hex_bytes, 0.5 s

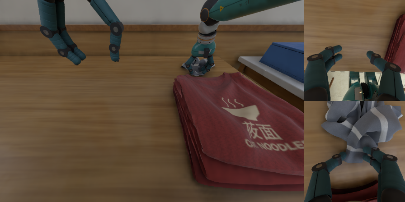R 228 229 483, 16 95 25, 99 -16 -3, 40, tips 0 -28 145, 12 28 146, -12 28 147. L -118 71 225, 1 100 8, 100 -1 0, 60, tips 0 39 146, 12 -38 147, -12 -38 147. Base. Head 0 42. Camera 1050, 0 67 74, 100 0 0

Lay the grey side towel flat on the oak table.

8008008008038077F9D0D8008767FF800796808800776800800800800800800800843800800800800800800800800800800800800800800
